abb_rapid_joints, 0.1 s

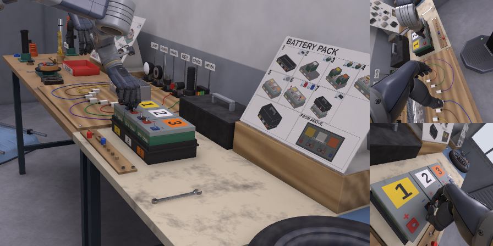R joints 5 69 -107 71 53 -99 146, 479 -85 104, -1 -1 -100, 32 -95 0, 0, tips 18 35 105, 19 56 108, 7 45 63, -10 43 56, -22 42 51. L joints 68 68 -80 99 85 -88 -47, 420 270 251, -7 25 -97, -25 93 26, 85, tips 15 3 124, 21 -97 125, 4 -97 125, -12 -98 122, -27 -94 107. Torso joints 684. Base. Camera -91 -1344 534, 50 80 -32, 86 -51 6
T_ROB_R: MoveAbsJ [5.1,68.6,-107.1,70.7,53.0,-98.6,146.1], vmax, fine, tool0;
T_ROB_R: g_MoveTo 0.0;
T_ROB_R: Set_thumb [17.6,35.2,105.4];
T_ROB_R: Set_index [18.5,55.6,108.4];
T_ROB_R: Set_middle [6.6,44.7,63.0];
T_ROB_R: Set_ring [-9.9,42.5,55.8];
T_ROB_R: Set_little [-21.9,42.1,50.7];
T_ROB_L: MoveAbsJ [68.2,67.7,-79.6,99.1,85.3,-88.0,-47.1], vmax, fine, tool0;
T_ROB_L: g_MoveTo 84.7;
T_ROB_L: Set_thumb [15.1,3.0,124.3];
T_ROB_L: Set_index [21.1,-96.5,125.3];
T_ROB_L: Set_middle [3.8,-97.0,125.3];
T_ROB_L: Set_ring [-12.5,-97.6,121.7];
T_ROB_L: Set_little [-27.4,-94.5,107.2];
Set_torso [684.3];
Set_base [0.0,0.0,0.0];

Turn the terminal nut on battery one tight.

T_ROB_R: MoveAbsJ [4.9,68.5,-107.2,70.7,52.9,-98.3,146.1], vmax, fine, tool0;
T_ROB_R: Set_thumb [17.6,34.2,105.4];
T_ROB_R: Set_index [18.5,56.6,108.3];
T_ROB_R: Set_middle [6.6,44.7,63.3];
T_ROB_R: Set_ring [-10.0,42.7,55.7];
T_ROB_R: Set_little [-21.5,42.1,50.6];
T_ROB_L: g_MoveTo 85.2;
T_ROB_L: Set_thumb [15.2,3.4,123.6];
T_ROB_L: Set_index [21.2,-96.7,125.2];
T_ROB_L: Set_middle [3.7,-97.0,125.0];
T_ROB_L: Set_ring [-12.4,-97.7,121.6];
T_ROB_L: Set_little [-28.2,-97.4,105.8];
Set_base [0.0,-0.1,0.0];
